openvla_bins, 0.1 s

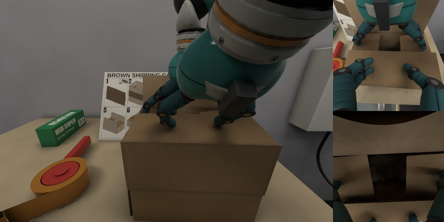R 50 18 313, 1 93 36, 100 1 -4, 126, tips 0 -102 125, 12 102 129, -12 103 128. L 51 11 222, -4 44 90, 100 8 1, 66, tips 0 42 146, 12 -40 146, -12 -41 147. Base. Head 0 20. Camera 301, 0 -94 -34

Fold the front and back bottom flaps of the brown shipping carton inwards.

128 128 128 128 128 128 255 128 128 128 128 128 128 128 128 128 128 131 127 130 129 129 136 128 128 128 128 128 128 128 128 128 128 128 128 128 128
